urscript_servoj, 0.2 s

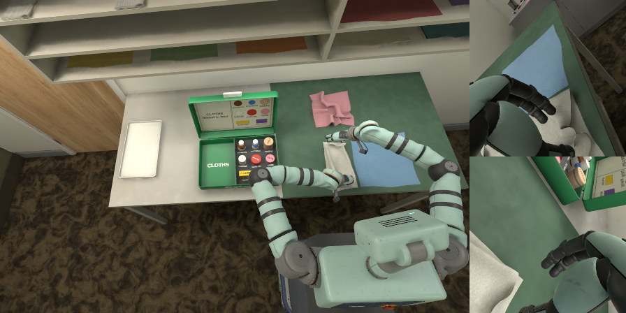R joints 89 46 -74 79 105 -56 -16, 629 -70 87, 24 -13 -96, 24 97 -7, 48, tips 13 9 104, 18 70 105, 3 70 105. L joints 92 41 -85 116 70 -49 49, 412 -65 66, 2 -6 -100, -31 95 -7, 38, tips 13 -14 105, 18 -65 105, 3 -65 105. Torso joints 180. Base. Camera 94 363 1209, 40 5 -92, -3 -100 -7
servoj([1.5454, 0.7998, -1.2926, 1.3799, 1.8380, -0.9827, -0.2853]) # right
rq_move(104) # right
set_thumb([0.013, 0.009, 0.104]) # right
set_index([0.018, 0.070, 0.105]) # right
set_middle([0.003, 0.070, 0.105]) # right
servoj([1.5980, 0.7143, -1.4865, 2.0278, 1.2237, -0.8517, 0.8542]) # left
rq_move(134) # left
set_thumb([0.013, -0.014, 0.105]) # left
set_index([0.018, -0.065, 0.105]) # left
set_middle([0.003, -0.065, 0.105]) # left
set_torso([0.180])
set_base([0.000, 0.000, 0.0000])

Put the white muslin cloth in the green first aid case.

servoj([1.5682, 0.8254, -1.2875, 1.4059, 1.8538, -1.0061, -0.2464]) # right
rq_move(103) # right
servoj([1.6298, 0.7419, -1.4738, 2.0538, 1.2596, -0.8696, 0.8766]) # left
rq_move(128) # left
set_base([0.000, 0.000, 0.0002])
